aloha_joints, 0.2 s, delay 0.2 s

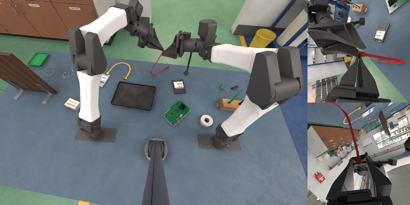R joints 20 7 114 -13 37 3, 435 -20 1045, 27 94 -19, -90 32 29, 38. L joints 19 36 59 57 37 39, 449 2 1059, 0 -85 -53, -10 52 -85, 3. Camera -94 4 1478, 49 3 -87, 7 -100 0
[0.336, 0.623, 1.024, 1.003, 0.638, 0.682, 0.04, 0.344, 0.125, 1.988, -0.226, 0.651, 0.045, 0.51]

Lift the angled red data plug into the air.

[0.336, 0.623, 1.024, 1.003, 0.638, 0.682, 0.00, 0.345, 0.130, 1.973, -0.220, 0.651, 0.045, 0.51]
